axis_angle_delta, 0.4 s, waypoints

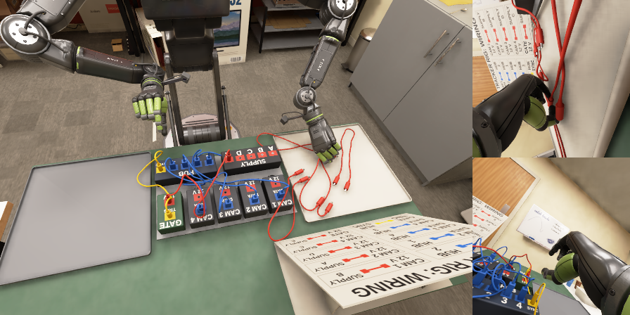R 497 -118 174, 87 6 -49, 50 -4 87, 19, tips 15 23 124, 15 70 125, 6 44 75, -10 40 66, -22 39 59. L 560 421 6, 31 70 -64, -91 40 0, 8, tips 17 -31 107, 18 -64 108, 6 -43 74, -10 -40 66, -21 -39 60. Base. Camera 918 -28 625, -54 16 -82, 21 98 5

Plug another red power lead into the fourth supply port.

right position: 0.0 0.0 0.0; gripper: 2.0; thumb: 0.0 0.0 0.0; index: 0.0 0.0 0.0; middle: 0.0 -0.1 0.0; ring: 0.0 0.0 0.0; little: 0.0 0.0 0.0
left position: -0.1 0.1 -0.1; gripper: 0.2; thumb: 0.1 -0.3 -0.1; index: 0.1 0.8 -0.1; middle: 0.1 0.0 0.0; little: 0.0 -0.1 -0.2
base: 0.0 0.0 0.0
